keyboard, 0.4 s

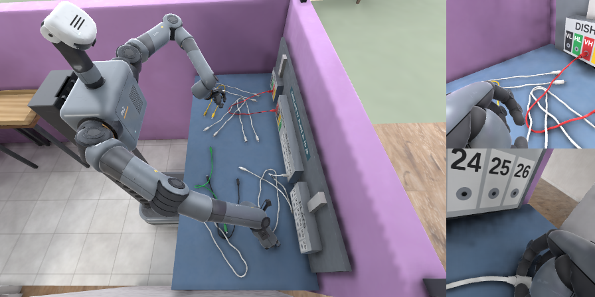R 170 984 146, 20 97 11, 49 0 -87, 1, tips 17 33 106, 25 57 107, 6 44 72, -13 40 64. L -33 847 832, 39 91 -13, -11 -9 -99, 6, tips 18 -31 107, 25 -62 109, 6 -44 75, -13 -40 67. Base. Camera 984, -3 85 53, 100 4 0

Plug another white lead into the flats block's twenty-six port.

R> r6 x1 thumb -1 -6 4 index 1 5 5 middle 0 0 -4 ring 0 0 -4
